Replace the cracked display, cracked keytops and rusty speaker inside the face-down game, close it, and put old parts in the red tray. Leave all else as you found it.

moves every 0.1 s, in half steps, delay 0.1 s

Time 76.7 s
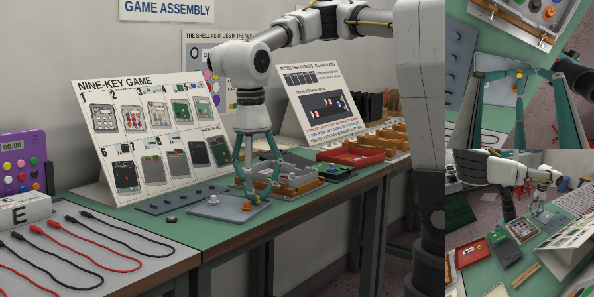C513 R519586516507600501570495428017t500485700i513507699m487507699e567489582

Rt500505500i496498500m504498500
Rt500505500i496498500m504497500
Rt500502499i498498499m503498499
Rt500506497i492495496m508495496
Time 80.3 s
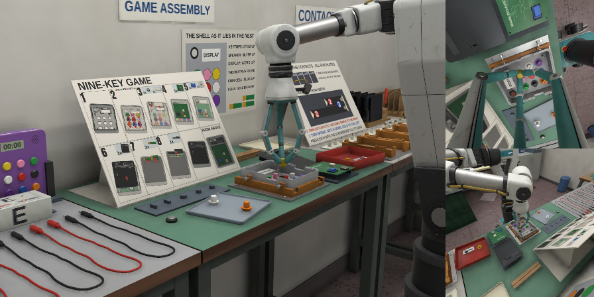C513 R538578562505600496499496400008t500490699i509506699m491505699e614486599

R501530498
R501524498
R501518498
R501514496
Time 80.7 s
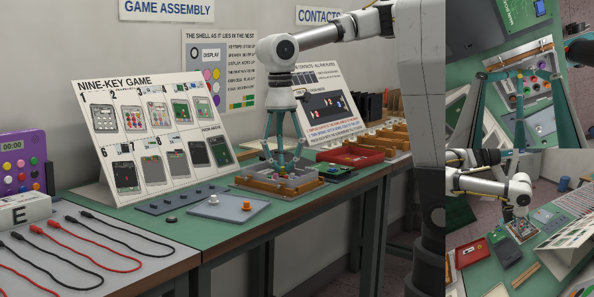C513 R538583562505600496499496400008t500490699i509506699m491505699e613488599

hold
hold
R499500498i493495497m509496496
hold
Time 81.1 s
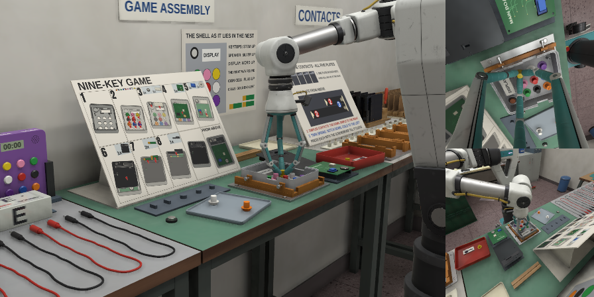C513 R539584562505600496499496400008t500490699i509506699m491505699e613489599

hold
hold
Rt500503500i496498499m504498499
Rt500499500i499500500m500500501
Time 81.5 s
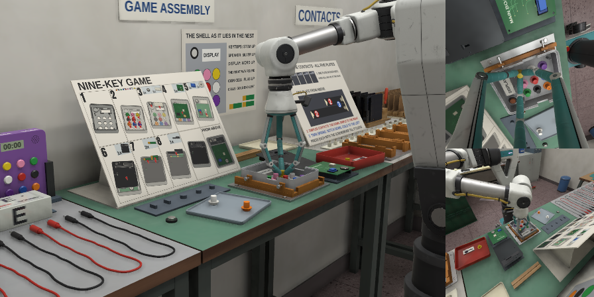C513 R538584562505600496499496400009t500490699i510505699m491506699e613489599

Ri501500500m499500500
Rt500498499i501501499m499501499
Rt500498500i502501500m499501499
Rm499501500
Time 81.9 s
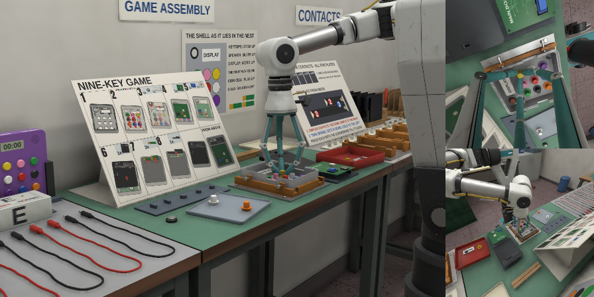C513 R538584562505600496499496400013t500487699i512506699m490507699e613489599

R501492498m499500500
R501482496t500499500m498500500
R502468494499494502500
R501454490499482504500t500499500
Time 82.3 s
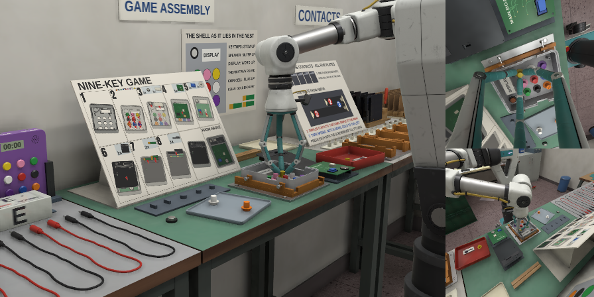C513 R538582562505600496500496400016t500486699i512507699m488507699e614488599

R504442480498464506500i501501500
R504434466497446510500
R505440447498432512500e516480501
R509458430498426514500e507484498
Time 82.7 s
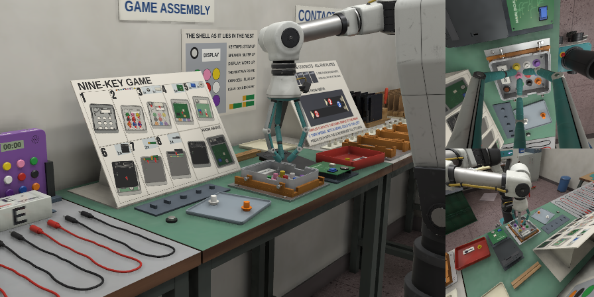C513 R539574558502600495521495402017t500485699i513508699m487507699e616486599

R507482421498428514500t500502499i497498499m502499499
R506502418498438512500t500506498i492495497m507496498
R507518429500456508500t500501500i498499500m501500500
R506524447501476504500t500503500i496498499m504498499
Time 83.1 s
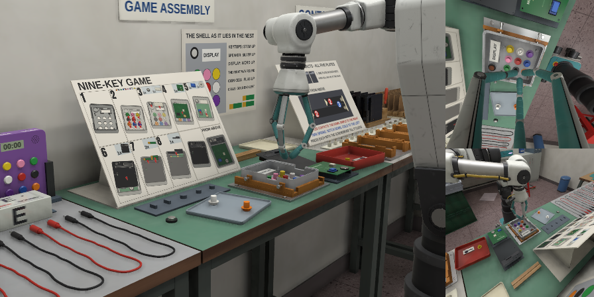C513 R539571546496600494558498418007t500489698i508504697m491505698e615483599

R503518470t500496502i504503502m496502502
Rt500497501
R500504492
R499500496
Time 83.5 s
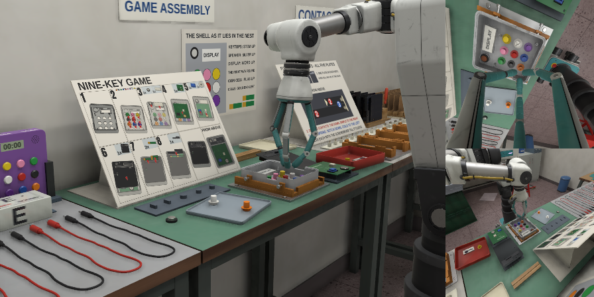C513 R540574541495600494563499423015t500486699i512507699m488507699e612485599

Ri501500500
hold
R501500498
R501512498
R501528498
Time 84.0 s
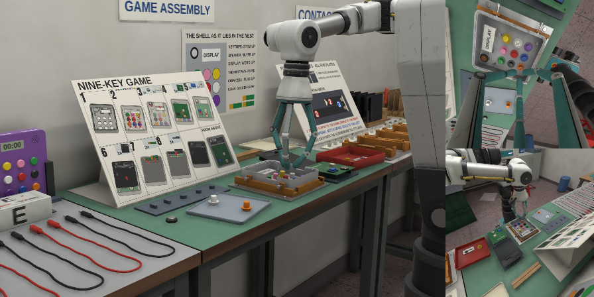C513 R540575541495600494563499422015t500486699i512507699m488507700e611485599

R501540498500498500500
R501542496
R501538496
R501530496
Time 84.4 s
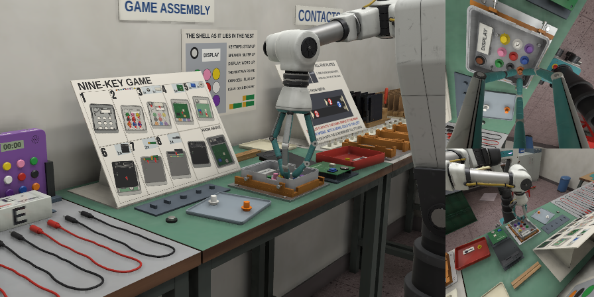C513 R540582541495600494564498423016t500486699i513507699m488507700e610489599

R501518498
hold
Rm499501500
hold
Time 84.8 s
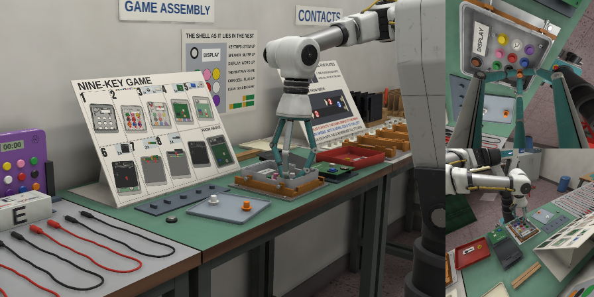C513 R540584541495600494564499423014t500486699i512507699m489506699e610490599

Rt500499500
Rm498501500
Rt500498501m498501501
Rt500503501i496498500m503498501
Rt500504500
Rt500505500i496498500m504498500
Rt500503499i497499499m503498499
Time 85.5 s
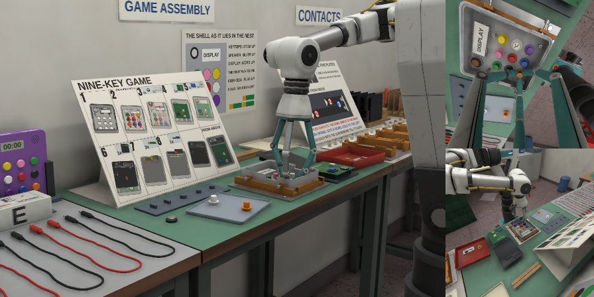C513 R540584541495600494564499423010t500489700i510506700m490506700e610490599

Rt500506497i492495496m509495496
Rt500507497i491494496m510494496
hold
Ri492496497
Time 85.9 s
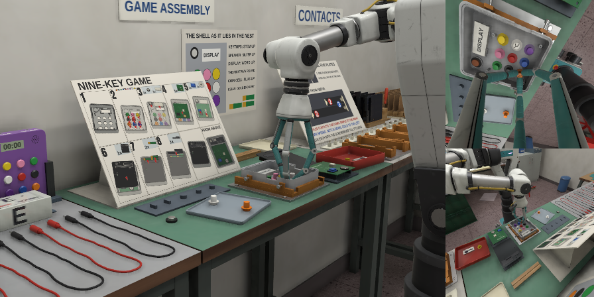C513 R540584541495600494564499423008t500490699i510505699m491505700e610490599

hold
Ri491496497
hold
hold
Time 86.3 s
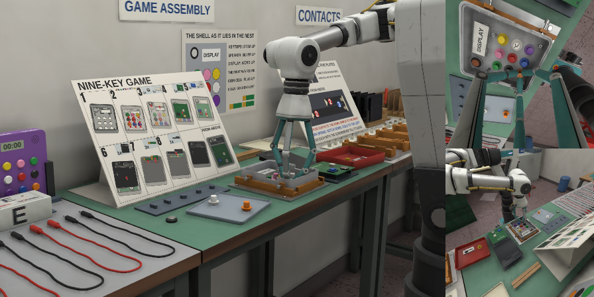C513 R540584541495600494564499423008t500490699i509505699m491505700e610490599

R501488498e504490499
R501476498
R504456501
R507442511
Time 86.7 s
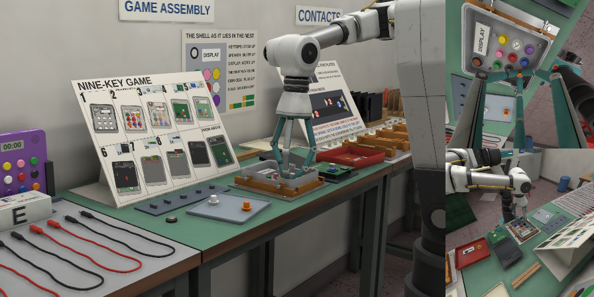C513 R540582541495600494564499423008t500490699i509505699m491505700e610489599

R523434534
R538434562
R555452588
R565472603
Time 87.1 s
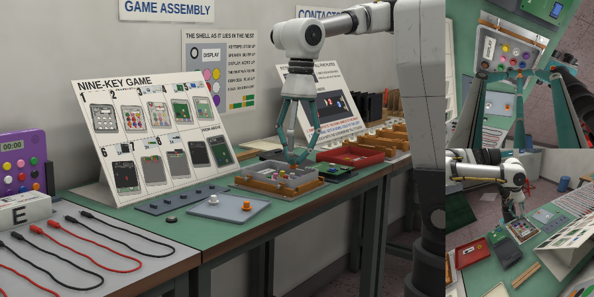C513 R544572548495600494564499423008t500490699i509505699m491505700e619485600

R571490609e638516492
R571496611
R571498611
R571498611
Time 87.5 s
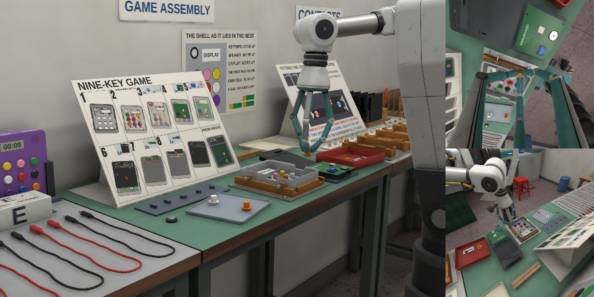C513 R557570569495600494564498423008t500490699i509505699m491505700e646488598

R571498611
R571498611
R571498611
R571500611
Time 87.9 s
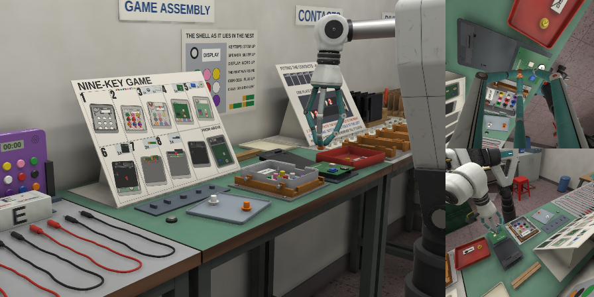C513 R569570588495600493564498423008t500490699i509505699m491505700e662493593

R571506611
R566518606
R554542583
R537562557
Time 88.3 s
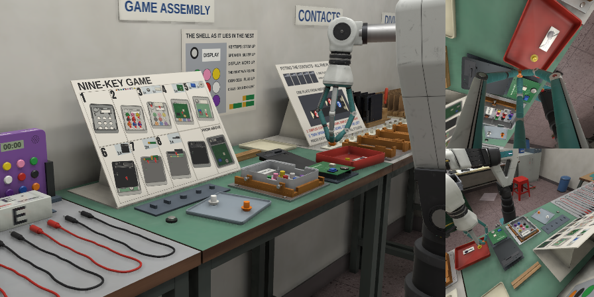C513 R579572604495600493564498423008t500490699i509505699m491505700e669495590

R520564531
R510554516
R505540504
R502530499t500504499i494496497m507496497
